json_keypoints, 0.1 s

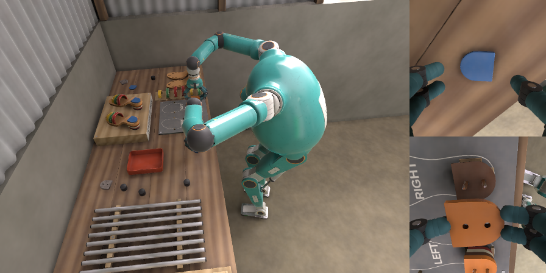R 459 -77 82, -1 1 -100, -94 -33 0, 49, tips 0 -36 132, 12 29 130, -12 31 131. L 364 239 53, 0 1 -100, -53 -85 -1, 73, tips 0 45 146, 12 -44 146, -12 -45 147. Base. Camera 75 1050 956, 21 -68 -71, -97 -25 -4
{"right": {"points": [459.8, -77.2, 201.9, 491.3, -65.1, 81.7, 426.7, -88.0, 82.0], "thumb": [0.0, -35.7, 132.3], "index": [11.5, 29.4, 130.0], "middle": [-11.5, 30.6, 130.8]}, "left": {"points": [364.8, 237.8, 173.3, 339.7, 200.1, 52.9, 389.1, 278.8, 53.8], "thumb": [0.0, 45.4, 145.5], "index": [11.5, -44.3, 146.3], "middle": [-11.5, -44.9, 146.7]}, "base": [0.0, 0.0, 0.000]}

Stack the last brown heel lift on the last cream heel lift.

{"right": {"points": [463.7, -89.8, 199.3, 488.1, -80.2, 79.2, 437.6, -98.1, 79.5], "thumb": [0.0, -25.3, 129.1], "index": [11.5, 22.2, 127.9], "middle": [-11.5, 23.2, 128.1]}, "left": {"points": [364.8, 237.7, 173.5, 339.9, 200.2, 53.0, 388.9, 278.5, 53.9], "thumb": [0.0, 45.5, 146.0], "index": [11.5, -44.2, 146.4], "middle": [-11.5, -45.0, 146.1]}}
